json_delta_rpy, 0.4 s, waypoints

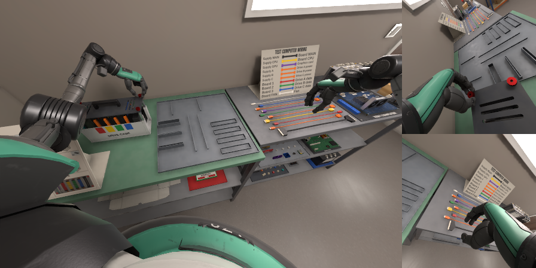R 609 -274 236, 0 -1 -100, 96 27 -1, 28, tips 15 25 124, 24 68 125, 7 68 125, -10 40 66, -21 39 60. L 560 486 182, 0 1 -100, -64 77 1, 10, tips 15 -31 124, 23 -56 125, 6 -56 125, -10 -43 56, -22 -41 51. Base. Head 17 49. Camera 85 23 570, 61 19 -77, 28 -96 -1

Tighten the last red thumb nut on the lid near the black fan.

{"right": {"position": {"x": 0.3, "y": -0.4, "z": -0.3}, "thumb": {"thumb_x": 0.2, "thumb_y": -0.5, "thumb_z": 0.0}, "index": {"index_x": -0.1, "index_y": -0.7, "index_z": 0.0}, "middle": {"middle_x": 0.0, "middle_y": -0.2, "middle_z": 0.0}, "ring": {"ring_x": -0.1, "ring_y": 0.1, "ring_z": -0.3}, "little": {"little_x": 0.4, "little_y": 0.5, "little_z": -0.3}}, "left": {"position": {"x": 0.2, "y": 0.1, "z": 0.6}, "rotation": {"roll": 0.0, "pitch": 0.0, "yaw": 1.0}, "grip": 0.10, "thumb": {"thumb_x": 0.0, "thumb_y": 1.0, "thumb_z": 0.0}, "index": {"index_x": 0.2, "index_y": -1.1, "index_z": 0.1}, "middle": {"middle_x": 0.0, "middle_y": -1.1, "middle_z": 0.0}, "ring": {"ring_x": -0.1, "ring_y": -0.3, "ring_z": -0.2}, "little": {"little_x": 0.7, "little_y": 0.8, "little_z": 0.9}}, "base": {"forward": 0.1, "left": -0.1, "turn_left": 0.0}, "head": {"pan": 0.0, "tilt": -0.1}}
